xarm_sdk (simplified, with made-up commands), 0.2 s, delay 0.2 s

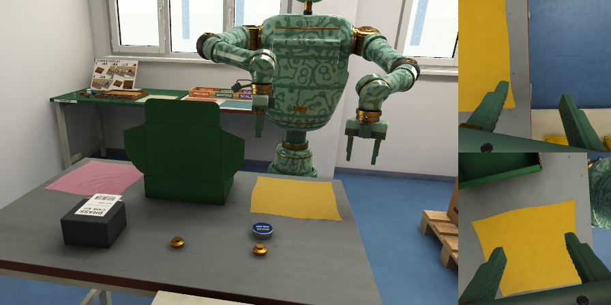R 534 -141 991, -1 0 -100, -100 -1 1, 70. L 582 176 937, 0 0 -100, 24 97 0, 60. Base. Camera 1594 -67 1296, -93 -15 -34, -17 99 2
right.set_servo_cartesian([533.6, -140.5, 990.7, 179.6, 0.0, -89.2])
right.set_gripper_position(541)
left.set_servo_cartesian([581.7, 176.3, 937.0, 180.0, 0.0, 165.9])
left.set_gripper_position(465)
base.move(0.0, 0.0, 0.0)

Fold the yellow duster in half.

right.set_servo_cartesian([565.1, -132.8, 1005.6, 180.2, -0.2, -89.4])
right.set_gripper_position(463)
left.set_servo_cartesian([576.9, 159.5, 947.8, 180.0, 0.0, 148.2])
base.move(0.2, -0.2, 0.0)
